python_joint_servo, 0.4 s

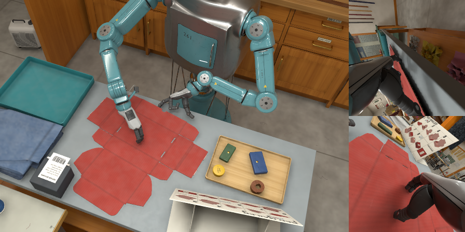R joints 70 23 -75 73 75 -48 -19, 572 -44 18, 2 1 -100, 47 88 2, 68, tips 15 5 124, 21 89 125, 4 89 125. L joints 38 35 -80 128 -11 -66 -8, 399 52 15, 74 22 -64, -19 98 12, 96, tips 16 36 106, 25 -134 104, 5 -40 64. Torso joints 281. Base. Camera 1208 497 1337, -50 -28 -82, -52 85 3
right.servo_j([1.214, 0.404, -1.310, 1.279, 1.311, -0.839, -0.336])
right.gripper.move(0.068)
right.move_thumb(0.015, 0.005, 0.124)
right.move_index(0.021, 0.089, 0.125)
right.move_middle(0.004, 0.089, 0.125)
left.servo_j([0.655, 0.605, -1.392, 2.234, -0.196, -1.159, -0.132])
left.gripper.move(0.096)
left.move_thumb(0.016, 0.036, 0.106)
left.move_index(0.025, -0.134, 0.104)
left.move_middle(0.005, -0.040, 0.064)
torso.move(0.281)
base.move(0.000, 0.000, 0.000)

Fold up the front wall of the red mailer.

right.servo_j([1.184, 0.411, -1.309, 1.272, 1.316, -0.805, -0.354])
right.move_thumb(0.023, 0.005, 0.125)
right.move_middle(0.004, 0.088, 0.125)
left.servo_j([0.792, 0.583, -1.288, 2.245, 0.140, -1.256, -0.188])
left.move_index(0.021, -0.130, 0.107)
